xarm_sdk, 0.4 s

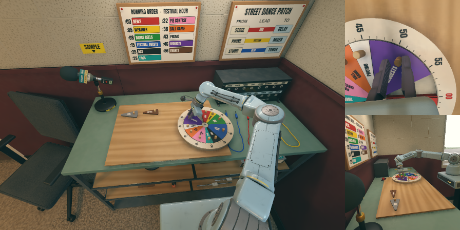R 657 10 65, -2 43 -90, 100 5 0, 22. Camera 21 177 702, 71 -7 -71, -9 -100 0
arm.set_servo_cartesian([656.5, 9.7, 64.6, -179.9, -25.3, 92.8])
arm.set_gripper_position(256)

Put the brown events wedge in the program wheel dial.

arm.set_servo_cartesian([668.3, 34.3, 96.4, -179.9, -25.3, 77.3])
arm.set_gripper_position(327)
